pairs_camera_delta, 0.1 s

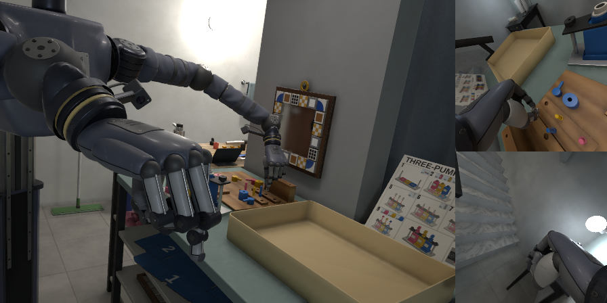R -30 87 330, 27 96 2, 84 -22 -49, 0, tips 21 44 80, 18 47 124, 6 44 75, -10 40 66, -22 39 60. L 143 113 1298, -13 97 22, -22 -25 94, 0, tips 15 -35 124, 16 -56 125, 7 -44 66, -10 -40 59, -21 -40 54. Base. Camera 456, 12 -97 -22

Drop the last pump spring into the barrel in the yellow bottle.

R: position x=-1 y=+0 z=+0 thumb thumb_x=+0 thumb_y=+0 thumb_z=+0 index index_x=+0 index_y=+1 index_z=+1 middle middle_x=+0 middle_y=+0 middle_z=+0 ring ring_x=+0 ring_y=+0 ring_z=+0 little little_x=+0 little_y=-1 little_z=+0 | L: position x=-46 y=-25 z=-20 rotation rx=-0.5 ry=+3.9 rz=+0.9 grip=-1 thumb thumb_x=+1 thumb_y=-10 thumb_z=-3 index index_x=+2 index_y=+11 index_z=-4 middle middle_x=+0 middle_y=+0 middle_z=-2 ring ring_x=+0 ring_y=-1 ring_z=-1 little little_x=+0 little_y=-1 little_z=-1 | base forward=+0 left=+0 turn_left=+0.0
